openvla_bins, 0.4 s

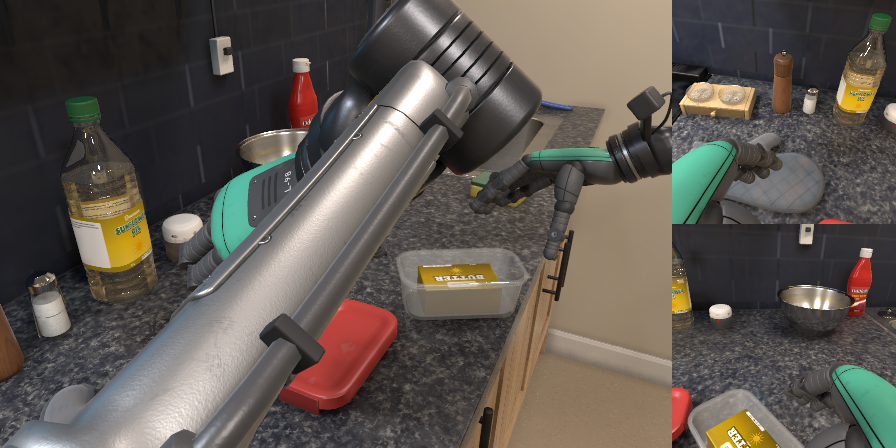R 222 2 675, -53 83 18, -54 -50 68, 96, tips 15 -13 123, 21 105 124, 4 106 125, -12 107 122, -28 104 102. L -33 25 417, 14 45 88, 99 -11 -10, 96, tips 15 17 121, 21 -108 123, 4 -109 123, -13 -112 119, -28 -109 99. Camera 429, -3 -89 -45

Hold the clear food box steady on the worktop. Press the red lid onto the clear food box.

142 139 137 105 162 170 255 128 128 128 128 128 128 128 128 128 128 128 128 128 128 128 145 155 197 113 146 177 255 128 133 127 128 121 126 128 124 128 128 128 128 128 128 128
